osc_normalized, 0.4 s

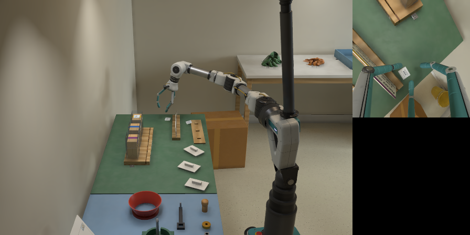R 544 -764 93, 31 -8 -95, 23 -96 16, 56, tips 0 -35 199, 30 17 199, -29 17 199. Base. Camera 809 1618 1156, -13 -89 -43, -99 14 0

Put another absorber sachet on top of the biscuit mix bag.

[-0.028, -0.036, -0.121, 0.009, 0.038, -0.004, 0.36, 0.000, 0.000, 0.000, 0.000, 0.000, 0.000, 0.000, 0.000, 0.000, 0.000, 0.000, 0.000]
